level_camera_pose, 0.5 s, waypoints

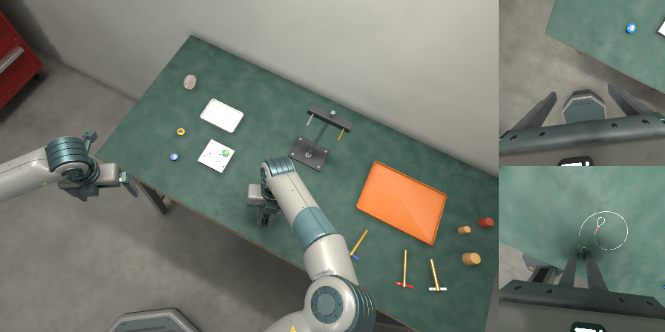R 116 987 218, -2 97 -26, 100 0 -8, 22. L -331 897 268, 0 100 0, 99 0 11, 128. Camera 1002, 6 92 38, 100 -7 0
R529747304498597474600500492022 L417724317500600500599500511128

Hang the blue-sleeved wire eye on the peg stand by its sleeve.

R529748305498597474600500492000
